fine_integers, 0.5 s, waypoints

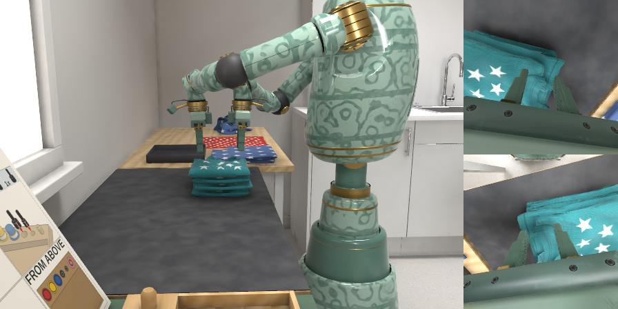R 361 5 927, 4 2 -100, -22 98 1, 42. L 492 34 925, -5 0 -100, 23 -97 -1, 42. Base. Camera 144 1400 1180, 17 -97 -20, -98 -17 -1
36104,478,92689,-3442,30758,217,4199,49179,3442,92539,-31161,-3621,721,4154,0,0,0

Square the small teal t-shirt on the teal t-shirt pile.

36021,659,89053,-3458,30701,-1281,4199,49119,3820,89143,-32137,-3614,582,4154,-1,-4,1
